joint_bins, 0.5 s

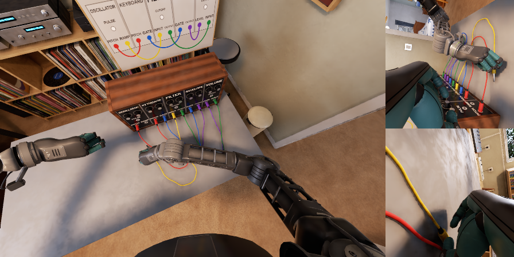R joints 34 10 -72 103 -139 52 122, 364 201 873, 52 31 -80, -51 86 0, 10, tips 17 29 106, 18 64 107, 6 43 74, -10 40 66. L joints 85 112 -89 136 128 -45 -107, 381 329 1078, 65 -10 -75, 14 99 -1, 14, tips 17 -27 107, 17 -67 108, 6 -43 75, -10 -40 66. Torso joints 457. Base. Head -5 68. Camera 217 -5 1516, 37 -3 -93, -8 -100 0

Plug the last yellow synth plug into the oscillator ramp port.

129 127 127 119 132 122 122 12 128 131 128 128 124 128 128 128 128 128 128 128 128 128 128 128 128 128 128 37 128 128 128 128 128 128 128 128 128 128 128 128 127 128 128 128 128 128
